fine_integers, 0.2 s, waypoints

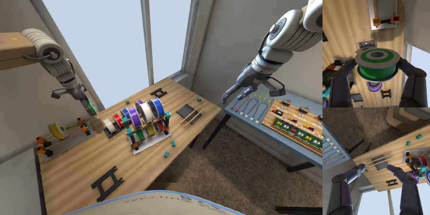R 417 -271 1106, 17 0 -99, -28 96 -5, 52, tips 0 -34 146, 0 34 147. L 467 389 978, 2 -2 -100, 80 60 0, 82, tips 0 52 146, 0 -46 147. Base. Camera 99 3 1399, 67 2 -74, 3 -100 0
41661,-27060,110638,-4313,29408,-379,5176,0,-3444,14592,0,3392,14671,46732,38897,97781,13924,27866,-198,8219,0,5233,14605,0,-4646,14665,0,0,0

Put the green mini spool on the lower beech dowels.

41706,-27087,110613,-4266,29399,-293,5189,0,-3414,14617,0,3427,14676,44577,43909,97137,14137,27707,-290,6762,0,3193,14509,0,-1874,14270,-65,69,-9
